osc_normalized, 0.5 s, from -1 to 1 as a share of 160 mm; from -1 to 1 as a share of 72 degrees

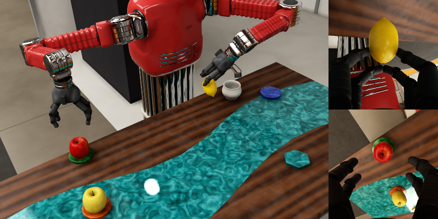R 275 -584 176, 0 0 -100, 49 87 0, 95, tips 19 -56 146, 18 56 147, -18 56 147, -18 -56 147. L 326 -8 155, -48 -40 -78, 33 -91 26, 42, tips 18 29 146, 18 -29 146, -18 -6 140, -18 6 140. Camera 1339 -845 955, -69 42 -59, 55 83 -5

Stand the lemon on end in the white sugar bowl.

[0.000, 0.000, 0.000, 0.000, 0.000, 0.000, -0.52, 0.000, 0.000, 0.000, 0.000, 0.000, 0.000, 0.000, 0.000, 0.000, 0.000, 0.000, 0.000, 0.003, 0.219, 0.019, -0.015, 0.105, 0.025, 0.57, 0.000, 0.000, 0.000, 0.000, 0.000, 0.000, 0.000, 0.000, 0.000, 0.000, 0.000, 0.000]
